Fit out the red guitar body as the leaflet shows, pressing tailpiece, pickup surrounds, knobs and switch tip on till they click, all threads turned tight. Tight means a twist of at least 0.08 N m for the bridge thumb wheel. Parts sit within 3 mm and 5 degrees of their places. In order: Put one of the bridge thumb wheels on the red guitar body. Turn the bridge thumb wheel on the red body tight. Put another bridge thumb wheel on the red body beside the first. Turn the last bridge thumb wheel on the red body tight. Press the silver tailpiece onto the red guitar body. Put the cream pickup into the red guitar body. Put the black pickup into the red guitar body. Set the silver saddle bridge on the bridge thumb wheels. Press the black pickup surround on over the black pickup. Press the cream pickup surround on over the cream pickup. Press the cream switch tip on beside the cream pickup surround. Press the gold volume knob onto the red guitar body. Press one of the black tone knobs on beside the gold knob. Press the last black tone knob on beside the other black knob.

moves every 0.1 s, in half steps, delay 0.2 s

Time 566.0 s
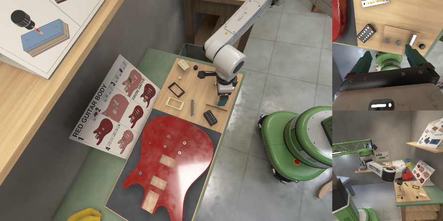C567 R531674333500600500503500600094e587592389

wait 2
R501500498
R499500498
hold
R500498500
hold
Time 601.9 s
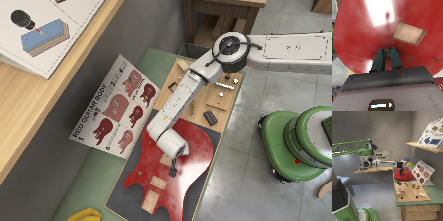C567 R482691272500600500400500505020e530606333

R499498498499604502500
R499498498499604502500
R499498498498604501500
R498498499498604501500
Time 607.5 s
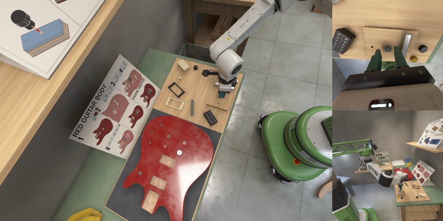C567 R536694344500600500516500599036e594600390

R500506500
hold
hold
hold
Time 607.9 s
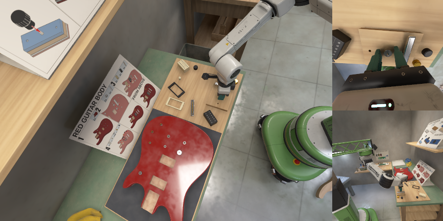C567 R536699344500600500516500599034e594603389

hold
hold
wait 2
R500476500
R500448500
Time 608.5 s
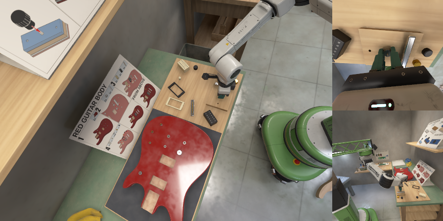C567 R536699344500600500516500599020e594603389

R495422494500498500500
R486410485498494499500
R459420463498484499500
R432444440500472500500
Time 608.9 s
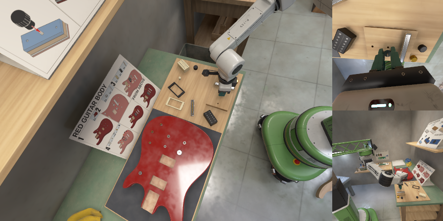C567 R535689344499600500515500599020e594596390

R417470423500466500500e396502463
R412488419500464500500
R410496417500464500500
R410496417500464500500
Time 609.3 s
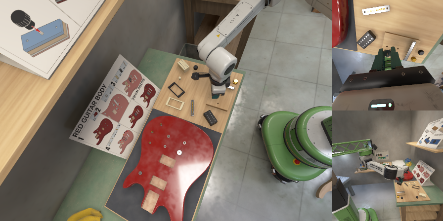C567 R523677332500600500498500600020e579590386

R412496417499464502500
R410496419499464502500
R410496419499464502500
R410496417499464502500
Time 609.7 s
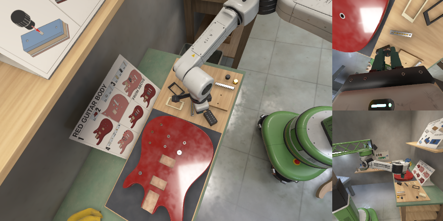C567 R504676315500600500471500596020e557593373

R410496417501464502500
R410496419501464502500
R410498419499464502500
R415502422499466502500
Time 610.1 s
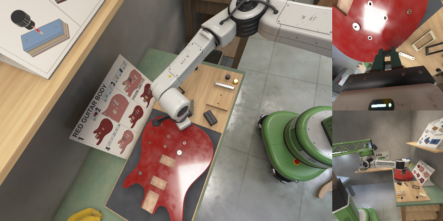C567 R484675297500600500447500585020e540595354

R434528441499474502500
R457554464501484502500
R479558485499492502500
R492544498
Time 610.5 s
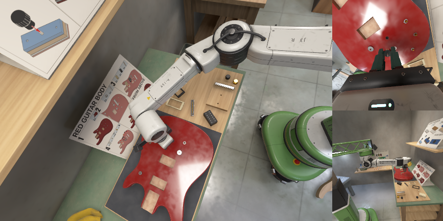C567 R467677281501600500428501570020e529599333

R498526506
R501510502
hold
hold
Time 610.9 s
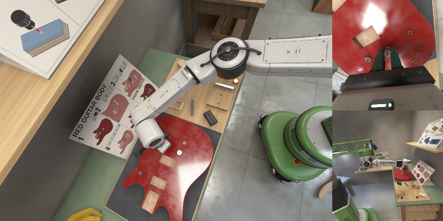C567 R464687279500600500426500567020e528605327

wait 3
R500502500
R502506501
R502510501
R500510500
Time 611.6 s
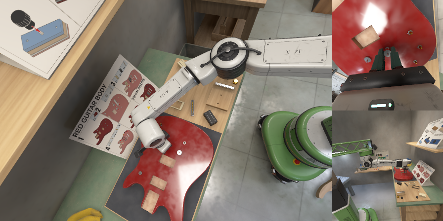C567 R464687279500600500426500567020e528605327

R500510500
R500510500
R500508500502500501500
R500504500
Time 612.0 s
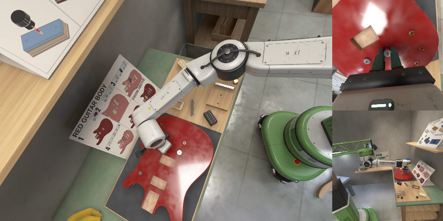C567 R465689279500600499426500567020e528606327

hold
hold
R499500502500544500504
R499500502500590500500
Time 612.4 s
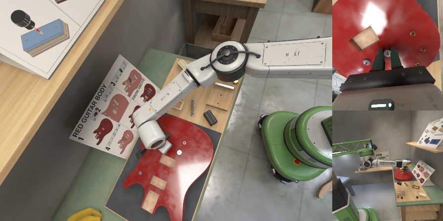C567 R465690279500600500426500567020e528607326

R500500500500608500500
R500500500500610500500
R500500500500610500500
R500500500500610500500
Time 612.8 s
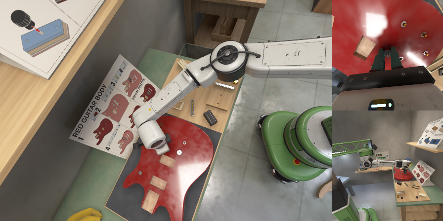C567 R465690279500600500469500595020e528607326

R500500500500608500500
R500500500500608500500
R500500500500610500500
R500500500500610500500
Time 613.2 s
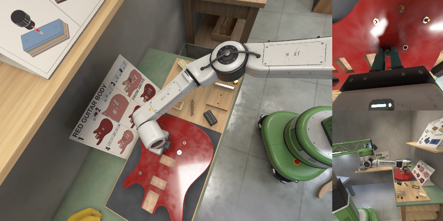C567 R465691279500600500546500589020e528607326

R500500500500610500500
R501500498500610500500
R501500498500610500500
R499500498500608500500e502508499
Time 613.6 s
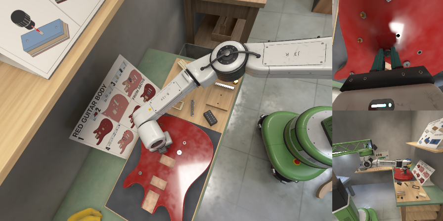C567 R465691280500600500596500528020e528606326

R498500499499608502500
R498500499499602502510
R498500499498566501508
hold
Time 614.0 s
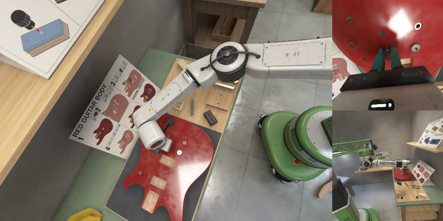C567 R465691280500600501587500451020e528607326

R498500499500504500500
R500500500500492500500
R500498500500452500500
R502498501500412500500
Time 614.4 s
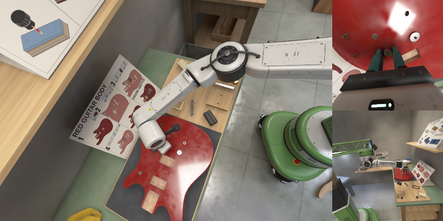C567 R464691279500600500569500427028e528608326

R501498498500390500500
R500500500500386500500
R500500500500386500500
R502500501499386502500
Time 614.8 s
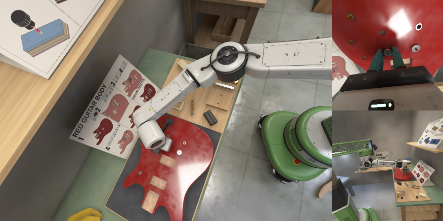C567 R465691279500600500596500473028e528607326

R500498500499386502500
R500498500502386501500
R500500500502386501500
R500500500500386500500
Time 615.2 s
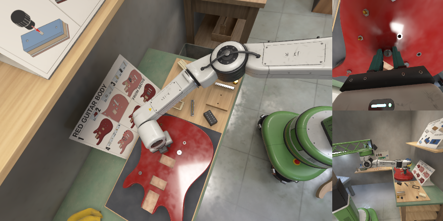C567 R465691279500600500585500553028e528607326

R500500500500388500500
R501498498500388500500
R502498501500386500500
R502498501500386500500
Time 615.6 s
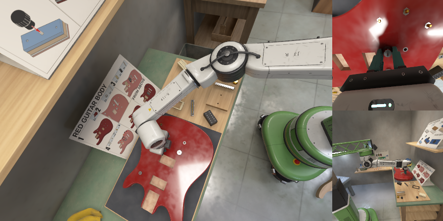C567 R464691279500600500518500598028e528607326

R500500500500386500500
R500500500500386500500
R500500500500386500500
R500500500500386500500
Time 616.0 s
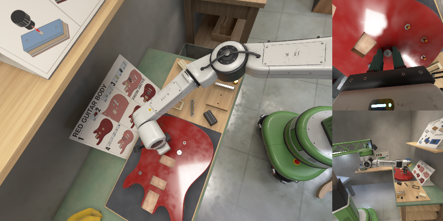C567 R465691279500600500439500579028e528607326

R500498500500386500500
R500498500500386500500
R502498501500386500500
R502500501500386500500
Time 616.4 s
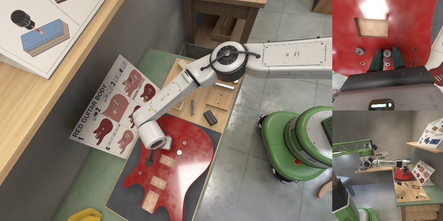C567 R464691279500600500400500507028e528607326

R500500500500386500500
R500500500500388500500
R500500500500388500500
R500500500502386501500
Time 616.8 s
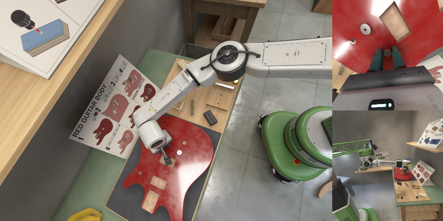C567 R465691279500600500428500431028e528607326

R500498500502386501500
R502498501500394500500
R502498501500432500500
R500500500500474500500
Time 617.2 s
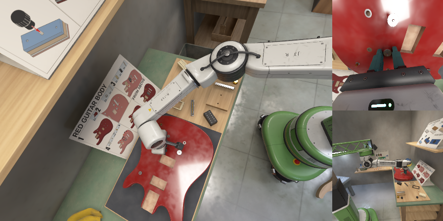C567 R464691279500600500502500400028e528607326

hold
R500500500500500500486
hold
hold
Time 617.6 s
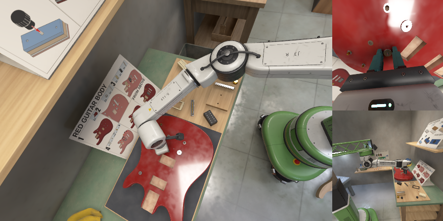C567 R464691279500600500532500405028e528607326

hold
hold
hold
hold
hold
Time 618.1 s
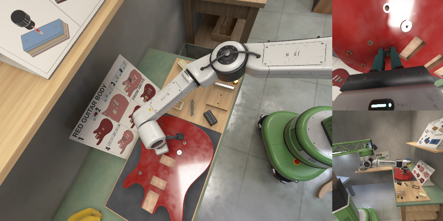C567 R464691279500600500532500405020e528607326

R500498500500546500500
R500498500500594500500
R500498500500612500500
R500498500500614500500
R500498500500614500500
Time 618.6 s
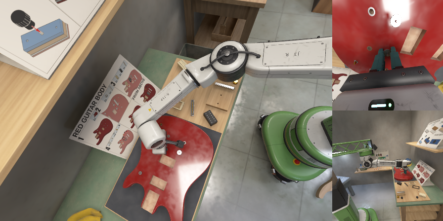C567 R464691279500600500489500401020e528607326

R501498498498614499500
R501498498498614499500
R501498498500614500500
R501498498499614502500
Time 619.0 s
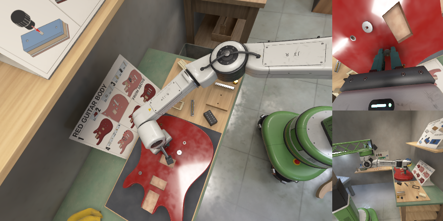C567 R465691280500600500419500441020e528606326

R499498498499614502500
R499498498500614500500
R499498498500612500500e504508501
R499498498499612502500
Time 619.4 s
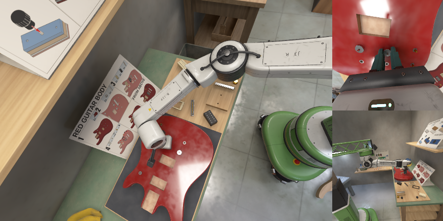C567 R465691280500600500402500521020e528606326

R499498498499614502500
R498498499499614502500
R498498499499614502500
R498498499499614502500
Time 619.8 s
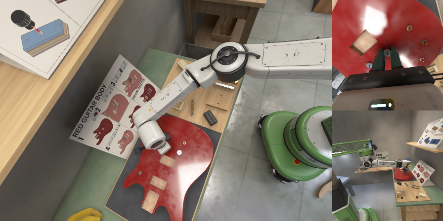C567 R465691279501600501449500586020e528607326

R498498499499614502500
R498498499499614502500
R498498499500614500500
R498498499500614500500
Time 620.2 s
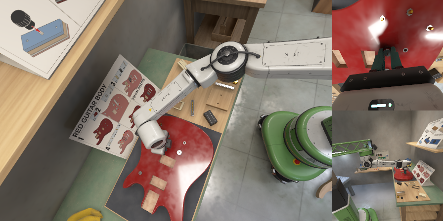C567 R465691279500600500530500596020e528607326

R498498501500614500500
R498498501499614502500
R498498501502614501500
R498498501500614500500
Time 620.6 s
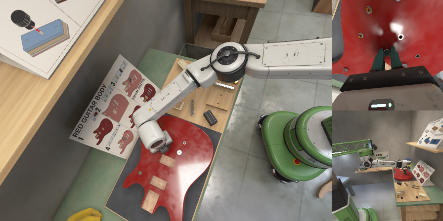C567 R465691279500600500591500542020e528608326

R499498502500614500500
R499498502500614500500
R499496502500606500510
R500496500500568500508
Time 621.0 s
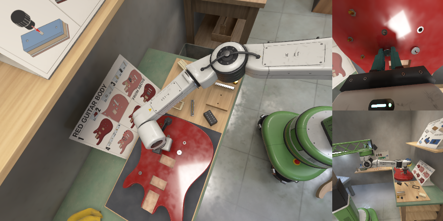C567 R465691279500600500592500461020e528608326

R500496500500526500500
hold
R502500501500492500500
R502502501500454500500
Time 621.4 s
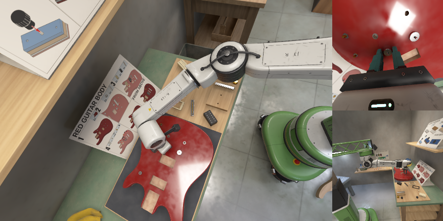C567 R464690279500600500569500427028e528607326

R500500500500412500500
R500500500500390500500
R500498500502386501500
R500500500500386500500
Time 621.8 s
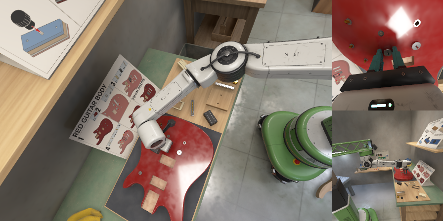C567 R464691279500600500593500463028e528607326

R501500498500386500500
R502500501500386500500
R500498500499386502500
R500498500500386500500
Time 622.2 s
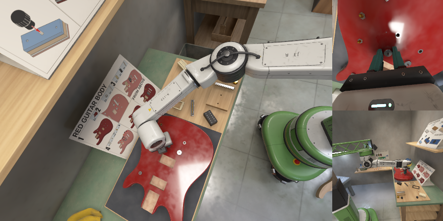C567 R465691279500600500590500544028e528607326

R500498500500386500500
R500500500500386500500
R500500500500386500500
R501500498500386500500
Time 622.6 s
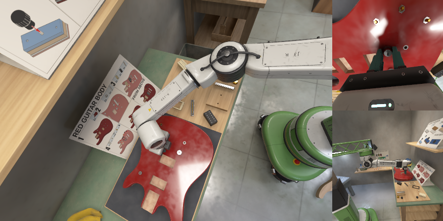C567 R464691279500600500527500596028e528607326

R502498501500386500500
R502498501500386500500
R500498500500388500500
R500500500500388500500
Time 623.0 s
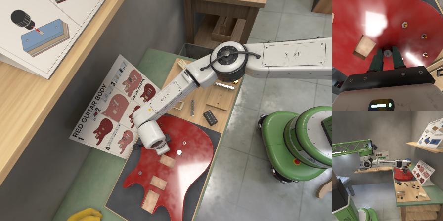C567 R465691279500600500447500585028e528607326

R500500500500386500500
R500500500500386500500
R500498500500386500500
R500498500500386500500
